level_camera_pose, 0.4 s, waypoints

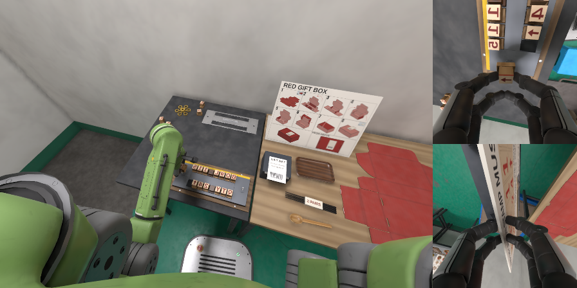R 656 422 -214, 34 93 -15, 0 16 99, 0, tips 18 -7 146, 18 7 146, -18 7 146, -18 -6 146. L -167 622 328, -9 98 19, -24 16 -96, 18, tips 18 19 146, 18 -16 146, -18 -6 143, -18 6 143. Base. Head 8 55. Camera 1539, 0 82 58, 100 0 0
R664606197534593485500516599000t500500500i500500500m500500500r500500500 L458656332491598519476516404018t500500500i500500500m500500500r500500500 B500500500 E500500

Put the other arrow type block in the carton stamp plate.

R664605197534593484500517599001t500525484i501465477m501465477r501537471 L463663320495598519475517405004t500487495i500519492m500510495r500489495
